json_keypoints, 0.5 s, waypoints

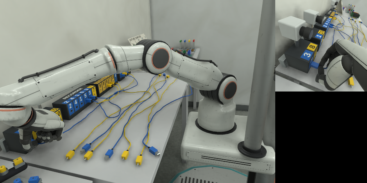R 652 409 31, 37 0 -93, 0 -100 0, 0, tips 24 55 154, 27 76 156, 9 61 101, -14 57 90, -30 56 81. Base. Camera 86 826 429, 35 -87 -36, -94 -34 -8
{"arm": {"points": [607.1, 408.6, 142.1, 651.5, 418.9, 30.6, 651.6, 398.9, 30.6], "thumb": [24.4, 54.9, 154.1], "index": [26.6, 76.1, 156.4], "middle": [9.3, 61.5, 101.1], "ring": [-13.9, 57.2, 89.7], "little": [-30.1, 56.4, 81.0]}, "base": [0.0, 0.0, 0.000]}

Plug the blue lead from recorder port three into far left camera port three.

{"arm": {"points": [614.2, 407.8, 144.2, 659.0, 418.3, 32.9, 659.2, 398.3, 32.9], "thumb": [25.1, 61.4, 151.8], "index": [27.3, 68.6, 153.3], "middle": [9.3, 61.5, 99.1], "ring": [-13.8, 58.2, 88.1], "little": [-30.0, 56.3, 79.9]}, "base": [-0.2, 0.0, 0.001]}
